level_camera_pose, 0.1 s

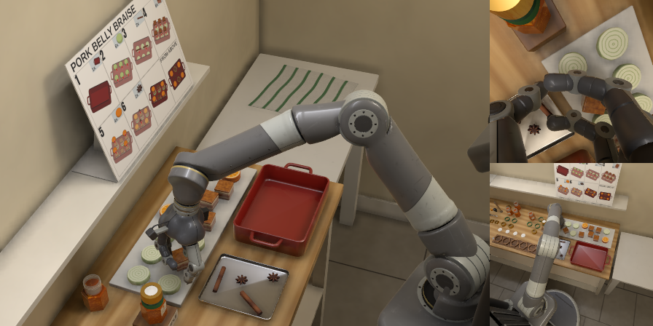R -177 1289 1148, -17 98 -7, -58 -4 81, 68, tips 0 -47 176, 30 -21 141, 0 45 178, -30 -21 141. Base. Camera 1376, -1 65 76, 100 1 0
R456822537483598493442496581068t500500500i500500500m500500500r500500500 B500500500

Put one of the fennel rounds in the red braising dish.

R452828535483598493442496581069
